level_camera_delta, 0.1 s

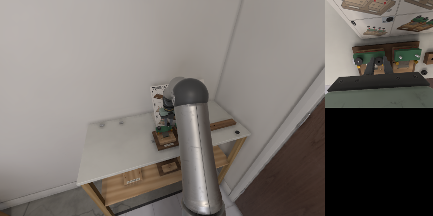R 39 587 626, -1 100 1, 95 0 30, 23. Base. Camera 677, 0 59 81, 100 0 0

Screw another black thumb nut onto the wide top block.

R502504499500500500490 B500500500
